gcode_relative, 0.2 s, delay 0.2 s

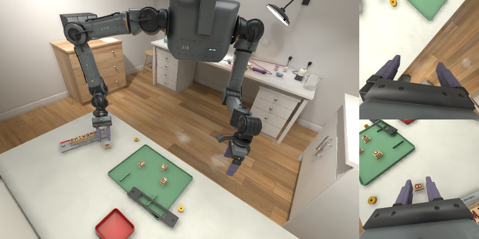R 287 -478 863, 71 20 -67, 29 -96 2, 36. L 520 124 977, 8 -12 -99, -98 19 -10, 94. Base. Camera 973 -172 1580, -77 10 -63, 5 99 10

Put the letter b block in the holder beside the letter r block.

T1 G91 G1 X0.0 Y0.7 Z-0.2 A0.0 B0.2 C0.3 S36.2
